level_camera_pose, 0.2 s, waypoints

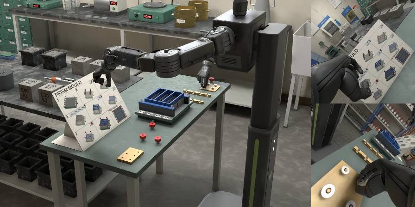R 295 993 2472, 1 100 0, -48 0 -88, 16, tips 13 25 105, 20 54 105, 6 53 105, -8 34 55, -18 33 50. L -239 734 1828, 0 100 0, 72 0 -69, 11, tips 14 -23 91, 14 -56 92, 6 -37 62, -8 -34 56, -18 -33 50. Base. Camera 1815, 0 41 91, 100 1 0
R574748868501600500452500412016t500500500i500500500m500500500r500500500l500500500 L440684707500600500572500431011t500500500i500500500m500500500r500500500l500500500 B500500500

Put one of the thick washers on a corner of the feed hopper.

R574748868501600500452501412010t500501500i500496500m500498500r499500500 L440684707500600501572500431011
